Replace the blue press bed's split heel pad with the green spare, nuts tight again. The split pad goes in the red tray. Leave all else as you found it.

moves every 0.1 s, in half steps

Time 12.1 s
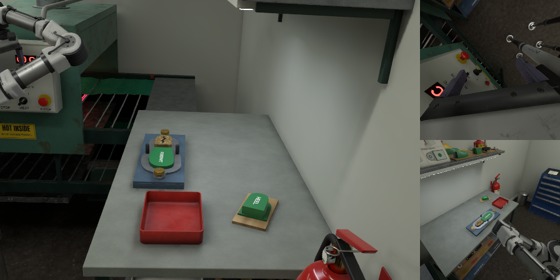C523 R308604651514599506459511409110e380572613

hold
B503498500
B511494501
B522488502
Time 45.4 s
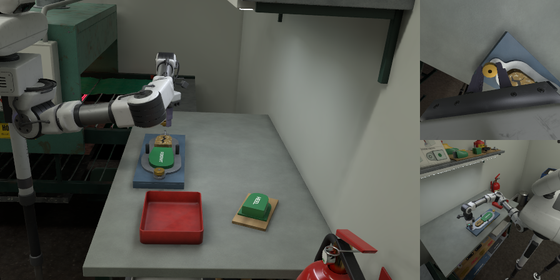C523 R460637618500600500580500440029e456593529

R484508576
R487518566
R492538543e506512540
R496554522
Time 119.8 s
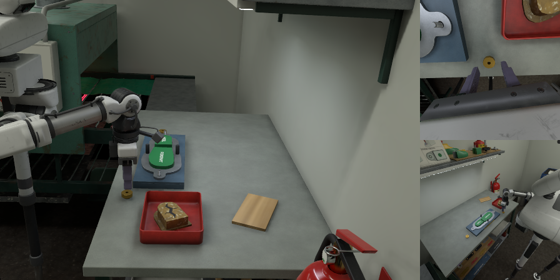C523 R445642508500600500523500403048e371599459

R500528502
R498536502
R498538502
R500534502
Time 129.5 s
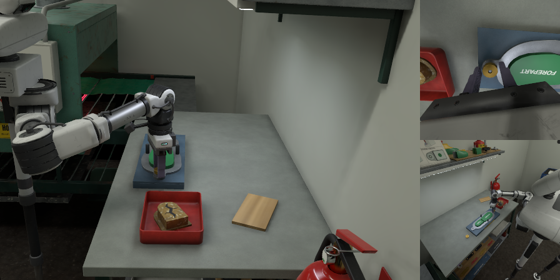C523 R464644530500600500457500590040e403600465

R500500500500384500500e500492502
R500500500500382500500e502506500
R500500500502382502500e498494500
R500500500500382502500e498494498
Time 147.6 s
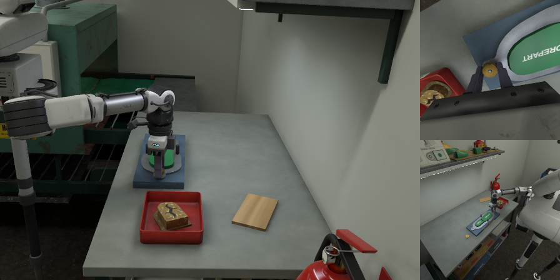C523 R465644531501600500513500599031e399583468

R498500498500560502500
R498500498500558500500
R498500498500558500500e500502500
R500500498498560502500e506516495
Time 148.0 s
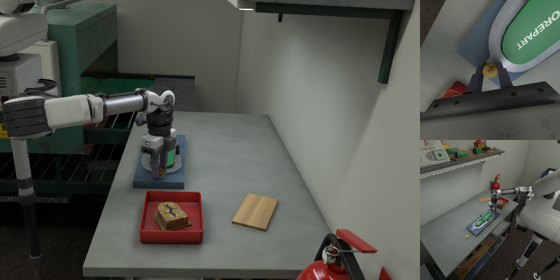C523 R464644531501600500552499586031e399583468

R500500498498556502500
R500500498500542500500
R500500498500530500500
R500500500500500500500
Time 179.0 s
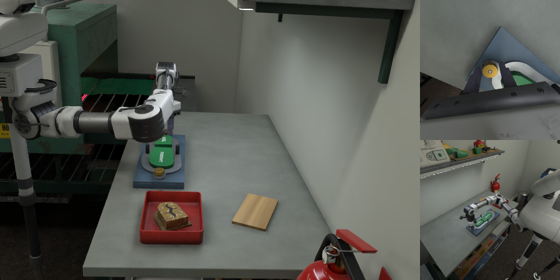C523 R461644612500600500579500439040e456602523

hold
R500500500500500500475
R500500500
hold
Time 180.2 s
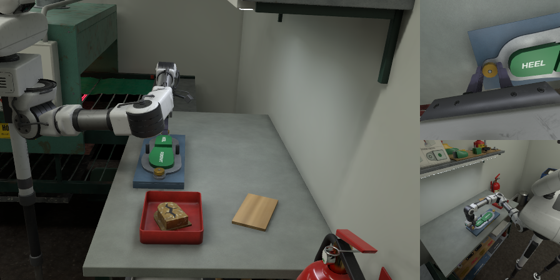C523 R461645612500600500499500400030e455598522

R500500500500618498500
R500500500498618500500e494472499
R500500500500618500500
R500500500498618500500e494472499
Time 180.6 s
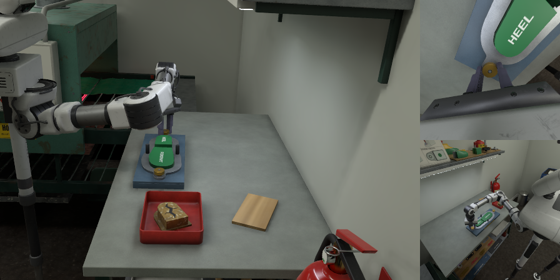C523 R461645612500600501425501434030e454592522

R500500498498618500500
R500500498500618500500e490466501
R500500498498616500500
R500500498498616500500e488462503
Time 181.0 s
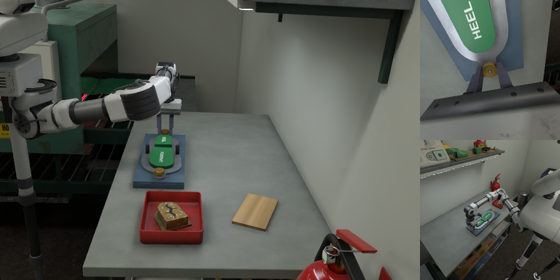C523 R461645612500600500401500511030e452586522

R500500498500618500500e494482501
R500500498500614500500e500500500
R500500498500594500500
R500500498498574500500
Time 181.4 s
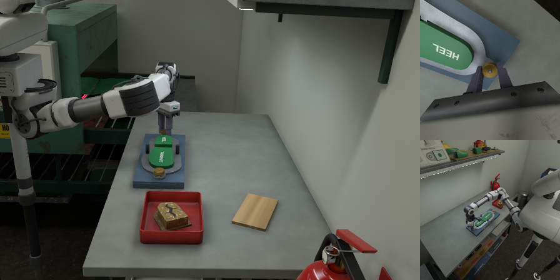C523 R461645612500600501437500577030e452584522

R500500498498562500500
R500500498500558500500e504514500
R500500498500558500500
R500500500500558500500
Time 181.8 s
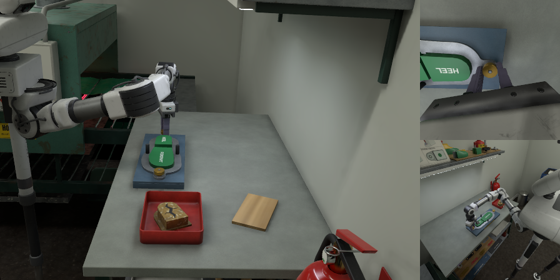C523 R461645612500600501475499597030e452584521

R500500500498558500500
R500500500498560500500
R500500500498560500500e504510502
R502500498498558500500
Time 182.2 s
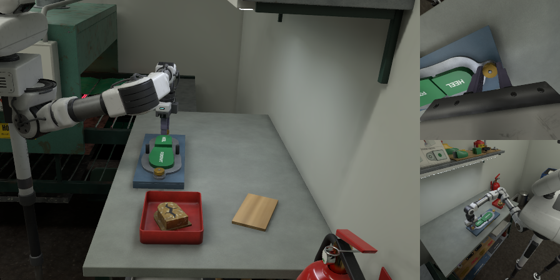C523 R461645612500600501516499599029e451584522

R500500500500498500500e500498500
hold
hold
hold
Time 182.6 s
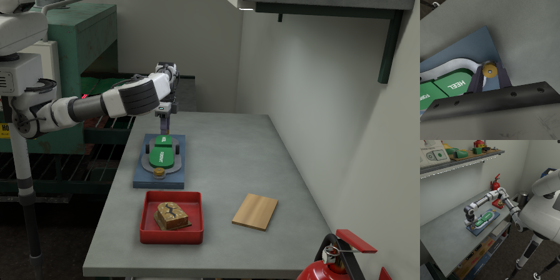C523 R461645612500600501517499599029e451583522

hold
R500500500500502500500
R500500500500508500500
R500500500500514500500
R500500500500518500500
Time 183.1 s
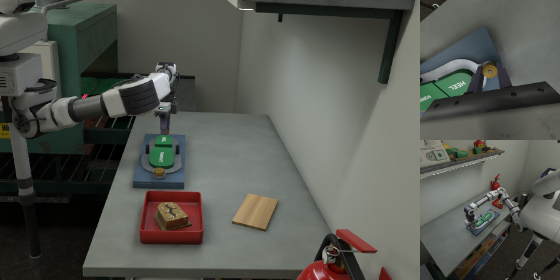C523 R461645612500600501520499598029e451583522

hold
hold
hold
R500500500500506500517
hold
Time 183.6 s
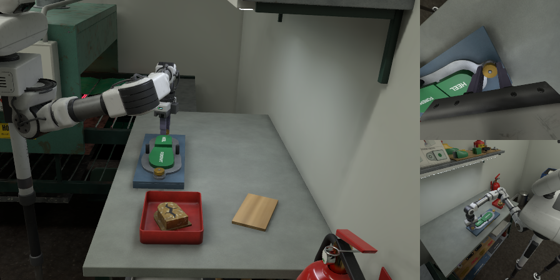C523 R461645612500600501523499597029e451583522

R500500500500504500500
hold
hold
hold
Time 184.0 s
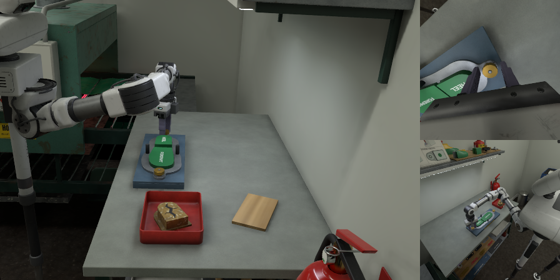C523 R461645612500600501525499597046e451583522

hold
hold
R500482500
R500460500500500500540e498496498
R496434496502500496540
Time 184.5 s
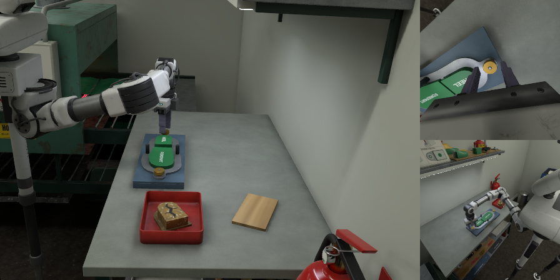C523 R461639612500600501525499597046e451582522

R489420493505500493540e490490485
R476412484511500485540e484494465
R468414477516500476540
R465422473517500472533
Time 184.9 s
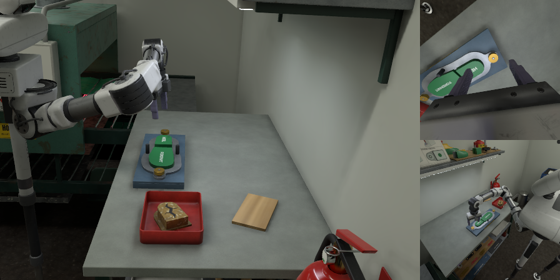C523 R456621608513599509524487596089e447579515

R465434475518500476500
R472452481512500483500
R483468488509500487500
R491484495
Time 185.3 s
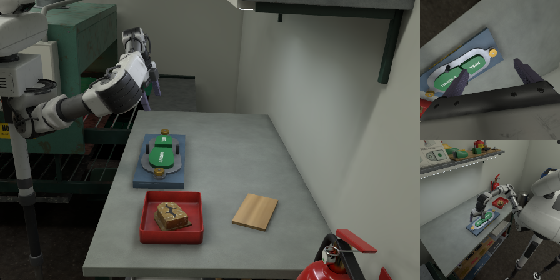C523 R451612605526595518522476595100e441576506

hold
hold
hold
hold
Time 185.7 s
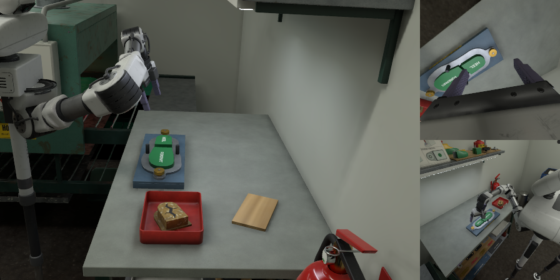C523 R450612605525595518522476595100e441576506

hold
hold
hold
hold
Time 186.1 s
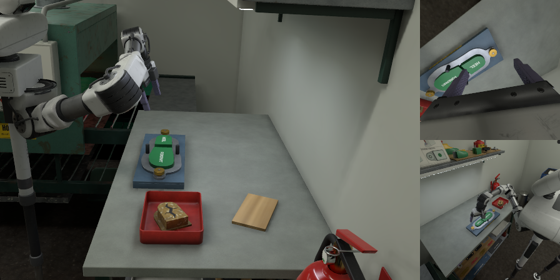C523 R450612605525595518522476595100e441576506

hold
hold
hold
hold
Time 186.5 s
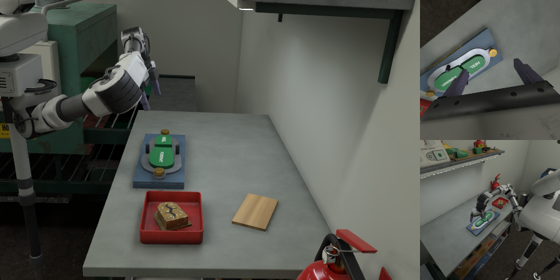C523 R450612605525595518522476595100e441576506

done
